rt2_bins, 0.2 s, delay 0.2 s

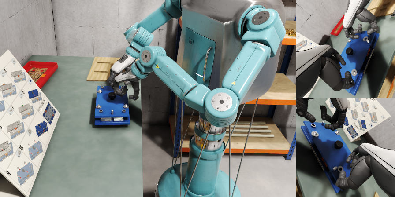R 404 -129 73, 0 0 -100, 100 6 0, 18, tips 17 24 106, 17 70 108, 6 44 74. L 436 6 93, 0 0 -100, -65 76 0, 13, tips 17 -27 107, 17 -67 108, 6 -44 74. Base. Camera 799 901 635, -40 -78 -49, -90 43 5

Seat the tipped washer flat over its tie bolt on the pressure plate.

0 128 128 122 128 128 128 205 128 128 128 128 128 128 128 128 128 128 128 128 128 128 128 222 128 128 128 128 128 128 128 128 128 128 128 128
